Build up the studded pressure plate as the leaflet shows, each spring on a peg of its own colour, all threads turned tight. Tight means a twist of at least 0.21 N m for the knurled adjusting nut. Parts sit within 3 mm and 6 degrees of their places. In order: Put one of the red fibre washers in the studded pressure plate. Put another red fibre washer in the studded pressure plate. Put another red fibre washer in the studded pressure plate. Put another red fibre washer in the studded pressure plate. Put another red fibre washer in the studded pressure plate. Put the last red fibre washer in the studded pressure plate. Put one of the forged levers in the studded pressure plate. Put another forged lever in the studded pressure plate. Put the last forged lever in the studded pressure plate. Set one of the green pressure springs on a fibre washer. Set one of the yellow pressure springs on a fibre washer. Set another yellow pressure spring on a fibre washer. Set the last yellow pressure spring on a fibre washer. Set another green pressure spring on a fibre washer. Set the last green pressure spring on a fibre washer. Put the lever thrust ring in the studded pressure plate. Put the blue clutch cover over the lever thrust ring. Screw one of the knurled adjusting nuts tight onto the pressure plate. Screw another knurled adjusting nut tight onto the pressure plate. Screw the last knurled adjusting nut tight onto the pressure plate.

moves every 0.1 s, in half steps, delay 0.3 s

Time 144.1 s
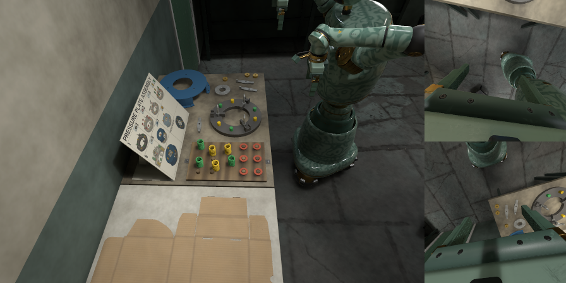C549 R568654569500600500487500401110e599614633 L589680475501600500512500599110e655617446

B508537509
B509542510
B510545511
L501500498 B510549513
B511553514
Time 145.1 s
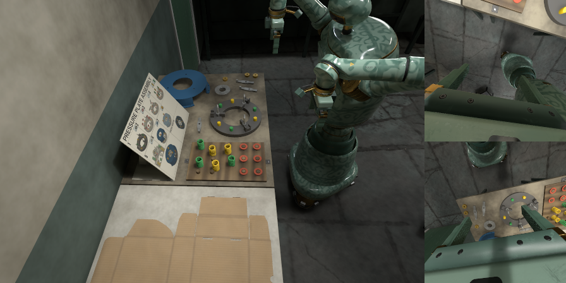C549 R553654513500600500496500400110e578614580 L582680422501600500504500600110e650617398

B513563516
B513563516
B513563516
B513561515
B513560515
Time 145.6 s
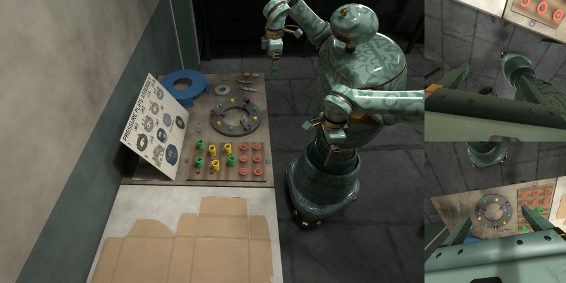C549 R545654472500600500502500400110e566614540 L580680383500600500497500600110e649617363

B513558515
B512556514
B511553513
B510549512
B510545512
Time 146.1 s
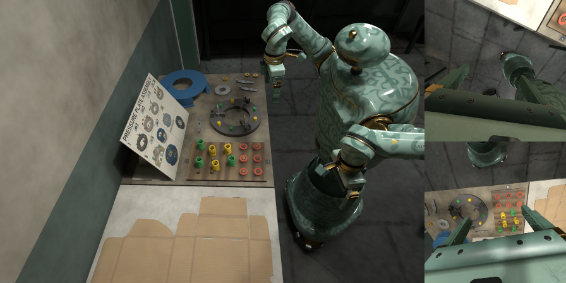C549 R539654433500600500508500400110e557614502 L580680345500600501492499600110e650617330

B509542511
B508538509
B507533508
B506527507
B505522506
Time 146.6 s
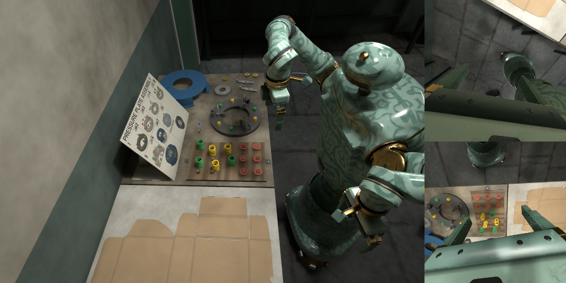C549 R537654404500600500512500401110e552614474 L581681318500600501487499599110e652617305

B504517504
B503512503
B501506502
hold
hold
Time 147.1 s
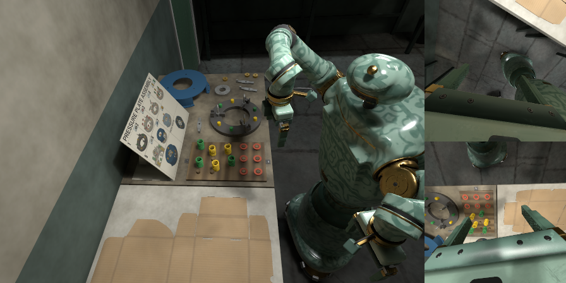C549 R536654390500600500514500401110e550614460 L582681305500600501485499599110e653617294

hold
hold
hold
hold
hold
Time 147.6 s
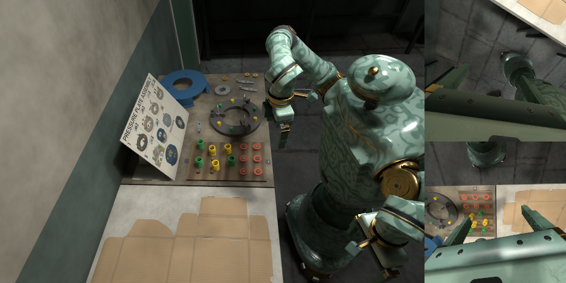C549 R537654390500600500514500401110e550614460 L582680305500600501485500599110e653617294

R500506511500500500460
R499514523500502500460
R496526546500504500460
R493536567500506500469
R492544581500508500500
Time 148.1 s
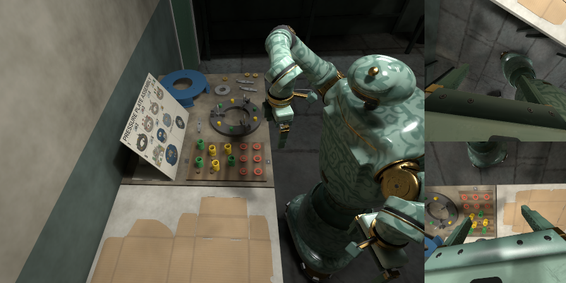C549 R536655392500600500514500401079e549615462 L582680305500600501485499599110e653617294

R491550587500508500500
R493556588500508500500
R493560584502508501500
R492564579502508501500
R494570571501508498500
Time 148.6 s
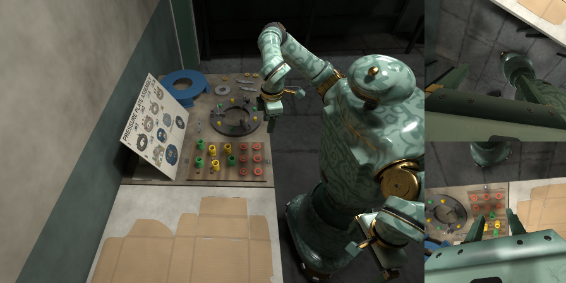C549 R534669414500600499507499400048e545623485 L582680305500600501485499599110e653617294

R494578565500508500500
R495584557502506501500
R498590547
R498594536
R498598525
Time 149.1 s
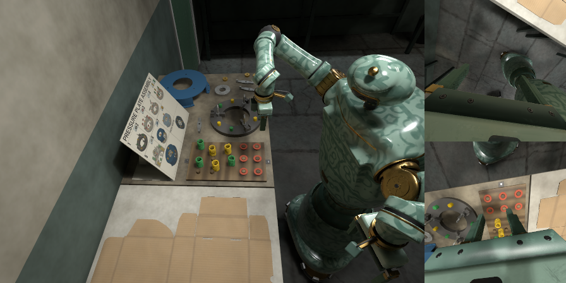C549 R532690433499600500500500400048e546636504 L582680305500600501485499599110e653617294

R499598517
R501592509
R501580503
R500558500
R500534500
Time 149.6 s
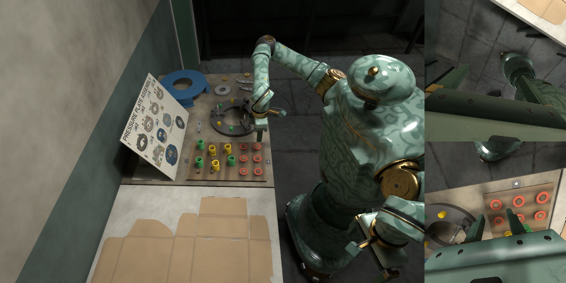C549 R532717439500600500499500400048e544650510 L582680305500600501485500599110e653617294

R500514500
hold
hold
R502498501498502499500
hold
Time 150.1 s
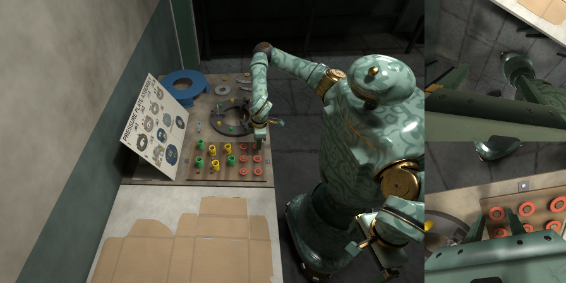C549 R531726439500600500499500400048e543655509 L582680305500600500485500599110e653617294

R500500500500500500500
hold
hold
R498506499
R495512496
R495516496
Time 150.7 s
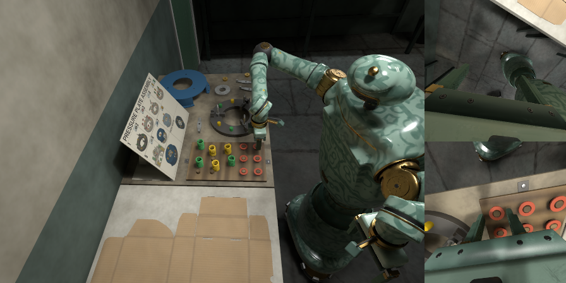C549 R531726439500600500499500400048e543655509 L582680305500600501485500599110e653617294

R498516499e497500497
R500510500
hold
hold
R502498501500498500479
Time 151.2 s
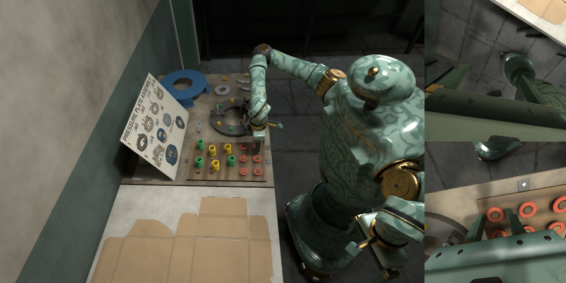C549 R530730439500600500499500400048e542656508 L582680305500600500485500599110e653617294

hold
hold
hold
R500498500
R500488500
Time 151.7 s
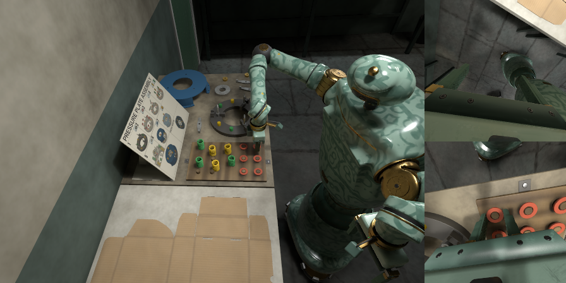C549 R530730439500600500500500400035e542656508 L582680305500600501485500599110e653617294

R499476502
R487468514500502500500
R470466529500504500500
R457470545500516500500
R446476555502528501500
R438480565502534501500
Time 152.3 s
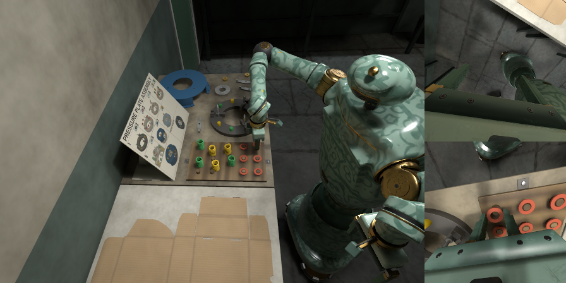C549 R528724441500600500499500400035e544653511 L582680305500600501485500599110e653617294

R432484569502534501500
R435490566500534500500
R443496558500532500500
R454508546502520501500
R466520533
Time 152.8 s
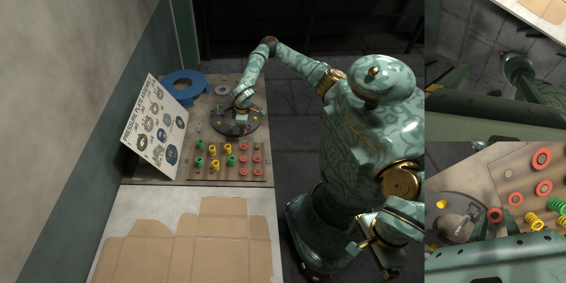C549 R512718458500600500472500404035e551653519 L582680305500600501485500599110e653617294

R481524518
R496524505
R500514500
hold
hold
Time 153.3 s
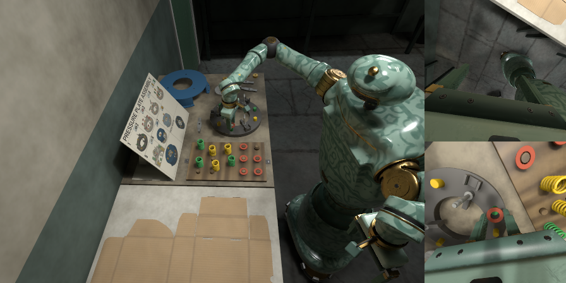C549 R503722467500600500460500408035e551656519 L582680305500600501485500599110e653617294

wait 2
R502500501
R502504501
R502506501
R502510501
R500514500
R500518500
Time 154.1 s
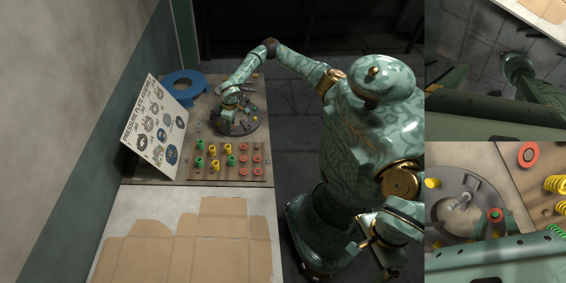C549 R503724467500600500460500408035e551656519 L582680305500600501485500599110e653617294

R501516498
R503514499
hold
hold
hold
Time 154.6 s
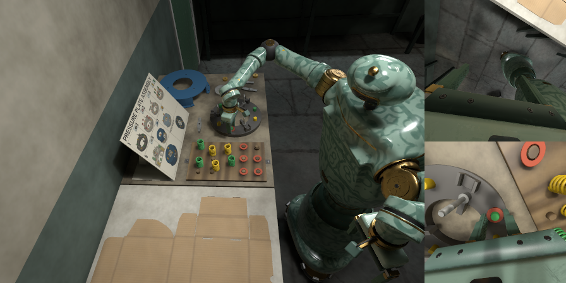C549 R503729467500600500460500408035e551658519 L582680305500600501485500599110e653617294

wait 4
R500498500499500502511
hold
hold
hold
R502494501
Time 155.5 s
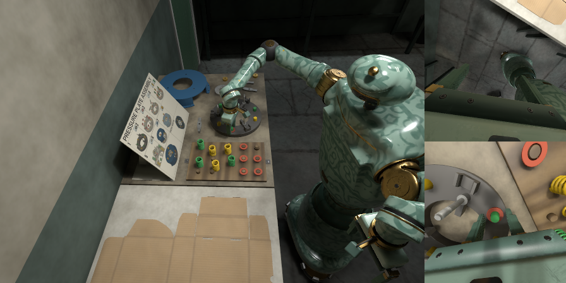C549 R503729467499600500460500408046e551659520 L582680305500600501485500599110e653617294

R502482501
R502464501
R503444499
R507436488501502498503
R516446472501504498500
R528466455500508500500
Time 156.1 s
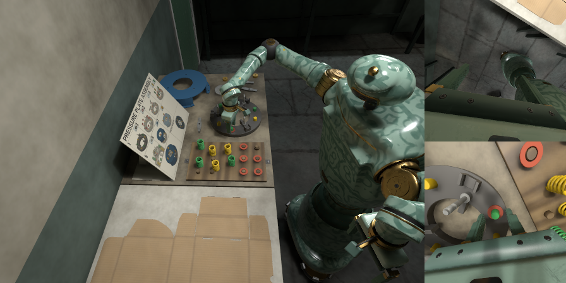C549 R503723467499600500460500408046e552656520 L582680305500600501485500599110e653617294

R538486436500512500500
R546502422500516500500
R550510417498516499500e470494463
R551510415498516499500
R551508415498516499500
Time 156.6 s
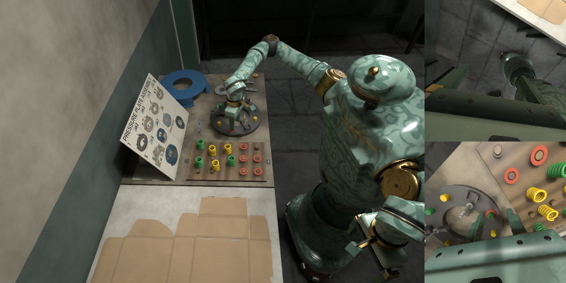C549 R510714455499600500453500412049e548652515 L582680305500600500485500599110e653617294

R551512415498516499500
R550514417500518500500
R543520429500514500500
R530530450498508499500
R517536470498504499500
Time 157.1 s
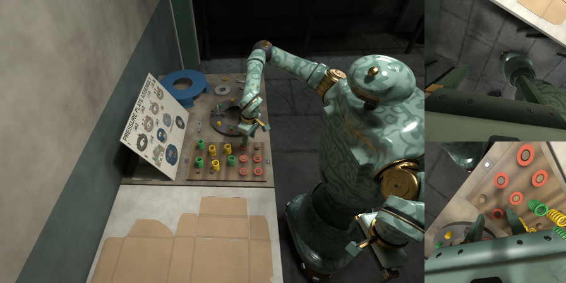C549 R524717432500600500440500420049e538651500 L582680305500600500485500599110e653617294

R507532488498502499500
R503520499
R502508501
hold
hold
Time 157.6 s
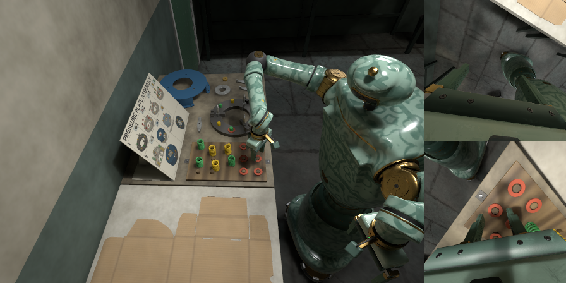C549 R530725422500600500435500424049e534656493 L582680305500600500485500599110e653617294

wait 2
R499508502
R499516502
R500518500
R500516500
hold
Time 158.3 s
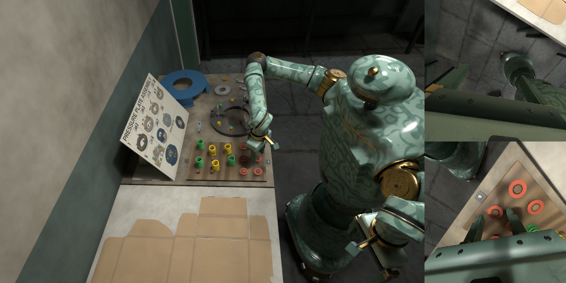C549 R529727422500600500435500424049e534657493 L582680305500600501485500599110e653617294

R502502501
R502500501500500500477
hold
hold
hold
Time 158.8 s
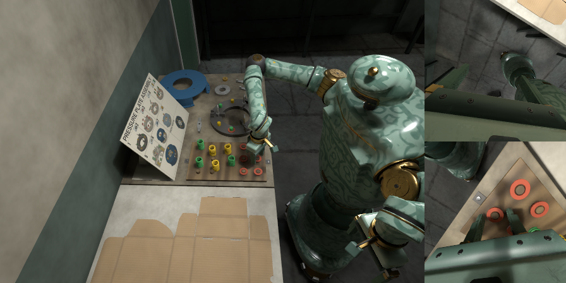C549 R529730422500600500435500424049e533659493 L582680305500600501485500599110e653617294

R500496500
R500486500
R499474502
R488458517
R474450535
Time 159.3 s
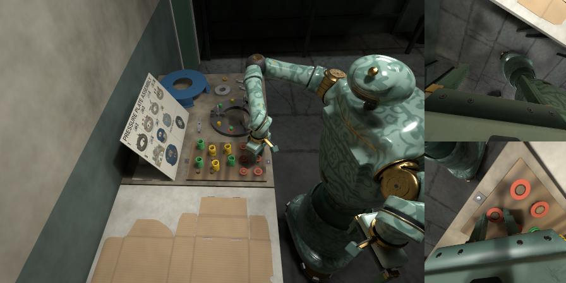C549 R529728422500600500435500424035e533658493 L582680305500600501485500599110e653617294

R459456556
R445468574
R439480583
R438490584
R435496586
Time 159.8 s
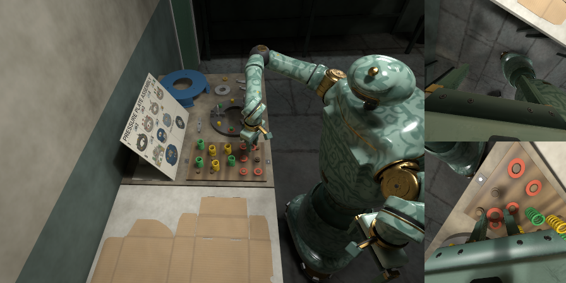C549 R520717434500600499435500424035e540652503 L582680305500600501485499599110e653617294

R435498586
R435500586
R435504586
R436508584
R440514581
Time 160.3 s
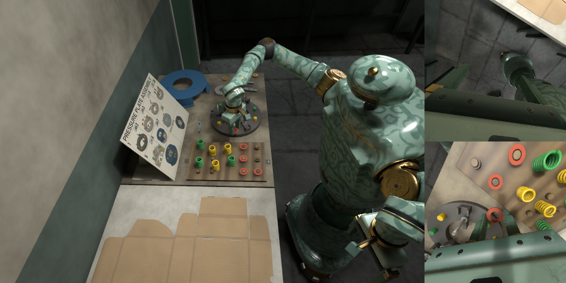C549 R503716457501600499435500424035e547653514 L582680305500600501485499599110e653617294

R453520565
R466524544
R482526523
R495524507
R500514500
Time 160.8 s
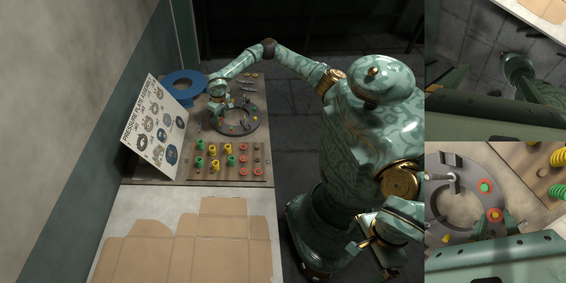C549 R489720476500600499435500424035e549656517 L582680305500600501485500599110e653617294

hold
hold
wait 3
R500502500
R500506500
R502510501
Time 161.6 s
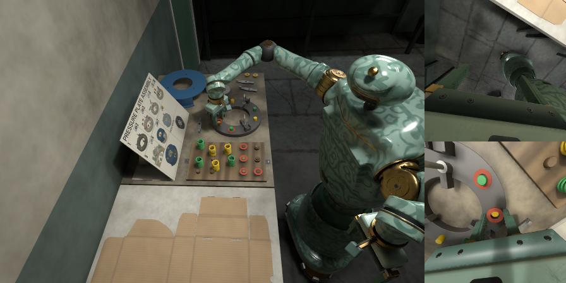C549 R488724477500600500435500424035e548657516 L582680305500600501485500599110e653617294

R502514501
R500518500
R500518500
R502514501
R502506501
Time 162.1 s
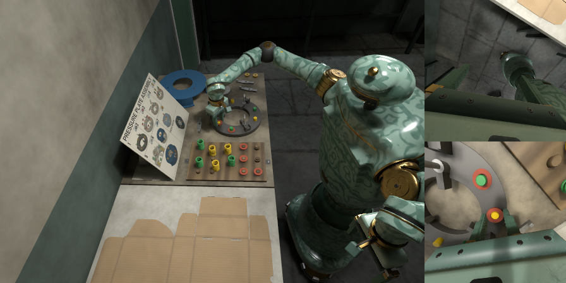C549 R488727477500600500435500424035e548659516 L582680305500600501485500599110e653617294

hold
hold
R500500500500500500511
hold
hold
hold
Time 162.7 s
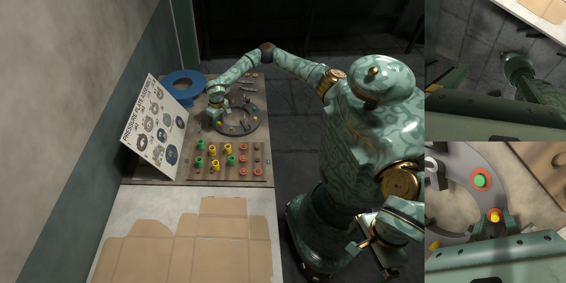C549 R488729477500600500435500424035e548660516 L582680305500600501485500599110e653617294

R501492498
R501482498
R504464495
R509442489
R519434471500500500503
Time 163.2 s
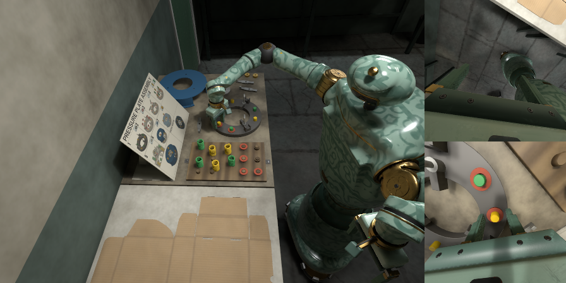C549 R488728477500600500435500424046e548659516 L582680305500600501485500599110e653617294

R529440447
R539454430
R545472419
R549488415
R550500413e480486470
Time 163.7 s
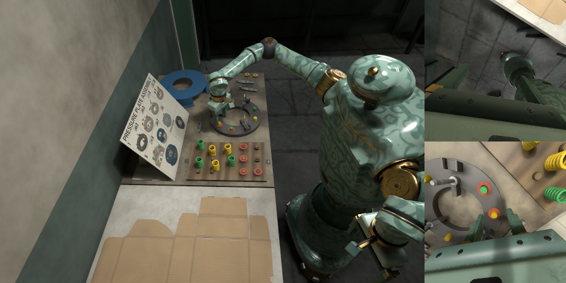C549 R493713468499600500435500424049e548652515 L582680305500600500485500599110e653617294

R550506413e476492464
R551510411
R551514411
R550514413
R550514413
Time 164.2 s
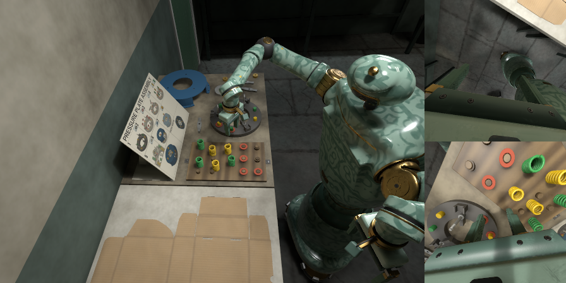C549 R506712444500600500435500424049e542650505 L582680305500600500485500599110e653617294

R550516413
R549518415
R547520416
R541526428
R529528447
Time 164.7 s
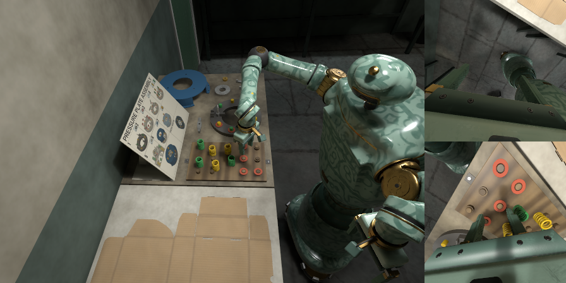C549 R520716420500600501435500424049e533652488 L582680305500600500485500599110e653617294

R518528468
R507526488
R503518499
hold
hold
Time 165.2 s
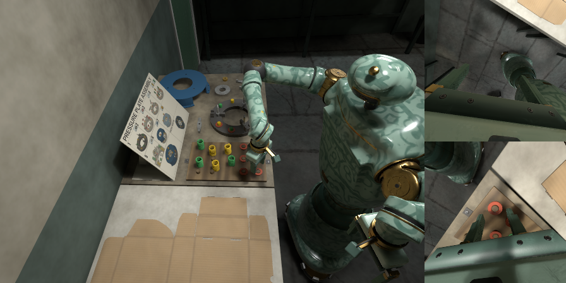C549 R528724405500600501435500424049e529656476 L582680305500600500485500599110e653617294

R500500500
hold
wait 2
R502506501
R500514500
R500518500
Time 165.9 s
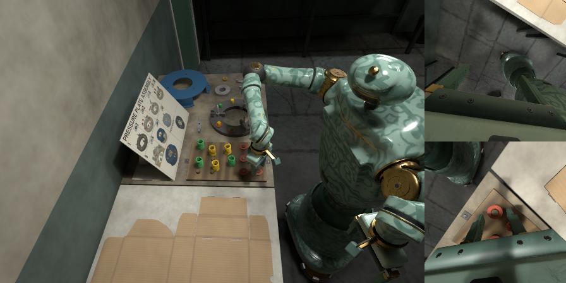C549 R528726405500600500435500424049e529657476 L582680305500600501485500599110e653617294

R502516501
R502508501
hold
hold
R500500500499500502478
